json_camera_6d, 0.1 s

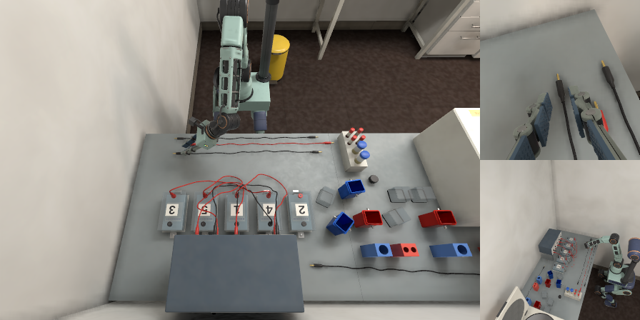R -239 -51 957, -70 32 64, -1 -90 43, 27. Base. Camera 889, 0 -44 -90
{"arm": {"position": [-0.239, -0.051, 0.957], "rotation": [-0.713, -0.296, -0.635, -0.013, -0.901, 0.435], "gripper": 0.027}, "base": [0.000, 0.000, 0.000]}

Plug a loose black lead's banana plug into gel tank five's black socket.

{"arm": {"position": [-0.253, -0.047, 0.967], "rotation": [-0.713, -0.296, -0.635, -0.013, -0.901, 0.435], "gripper": 0.023}, "base": [0.000, 0.000, 0.000]}
